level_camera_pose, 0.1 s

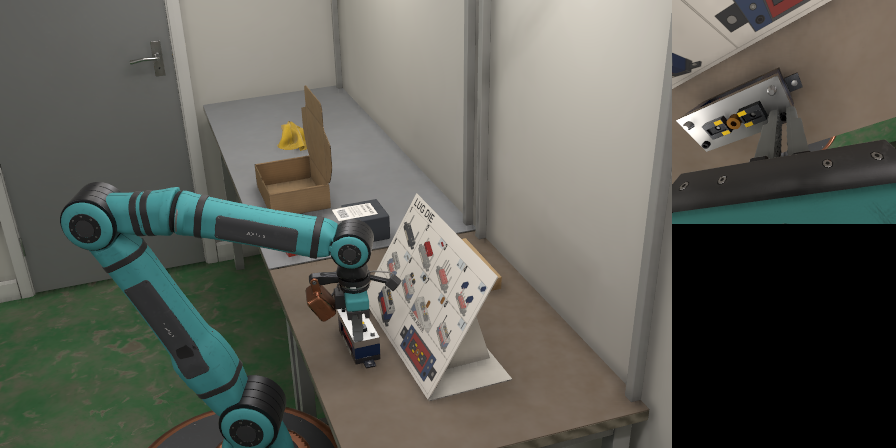R -19 1034 1483, 0 100 0, 9 0 -100, 8. Base. Camera 1108, -3 46 89, 100 6 0
R495758621500600500509500400008 B500500500

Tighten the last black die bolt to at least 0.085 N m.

R495758621500600500509500400000
